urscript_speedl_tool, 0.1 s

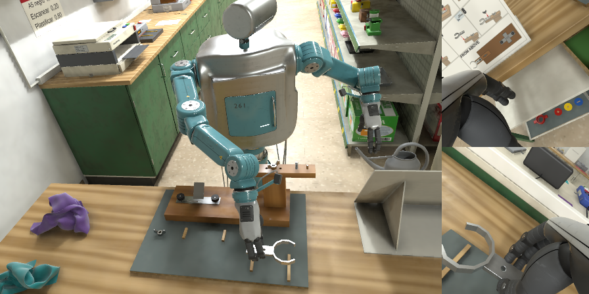R 9 726 544, 15 99 -3, -18 0 -98, 21, tips 15 29 124, 24 65 125, 6 65 125. L 433 730 978, -1 99 13, -4 -13 99, 96, tips 15 12 123, 21 -106 124, 4 -106 125. Base. Camera 812, -8 58 81, 99 13 0

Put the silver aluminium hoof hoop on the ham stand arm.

speedl(in_tool([0.078, -0.086, -0.182, 0.00, 0.00, 0.00]), a=5) # right
rq_move(240) # right
set_thumb([0.000, 0.000, 0.000]) # right
set_index([0.000, 0.000, 0.000]) # right
set_middle([0.000, 0.000, 0.000]) # right
speedl(in_tool([0.000, 0.000, 0.000, 0.00, 0.00, 0.00]), a=5) # left
rq_move(0) # left
set_thumb([0.000, 0.000, 0.000]) # left
set_index([0.000, 0.000, 0.000]) # left
set_middle([0.000, 0.000, 0.000]) # left
set_base([0.000, 0.000, 0.00])
